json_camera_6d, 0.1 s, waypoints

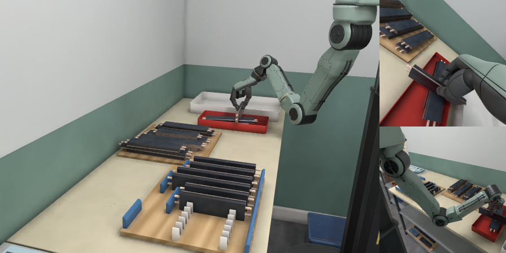R 266 -107 1883, -3 94 33, -96 -11 24, 10, tips 20 42 148, 30 72 150, 8 71 149, -13 50 70. Base. Camera 1443, 2 -94 -33
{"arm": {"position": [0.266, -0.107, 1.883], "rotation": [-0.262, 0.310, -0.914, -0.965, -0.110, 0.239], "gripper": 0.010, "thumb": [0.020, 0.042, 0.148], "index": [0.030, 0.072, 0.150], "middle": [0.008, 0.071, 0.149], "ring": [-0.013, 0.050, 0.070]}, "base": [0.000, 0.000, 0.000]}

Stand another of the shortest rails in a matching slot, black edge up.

{"arm": {"position": [0.258, -0.096, 1.830], "rotation": [-0.170, 0.317, -0.933, -0.984, -0.100, 0.145], "gripper": 0.000, "thumb": [0.022, 0.062, 0.141], "index": [0.029, 0.060, 0.145], "middle": [0.007, 0.060, 0.144], "ring": [-0.013, 0.050, 0.069]}, "base": [0.000, 0.000, 0.001]}
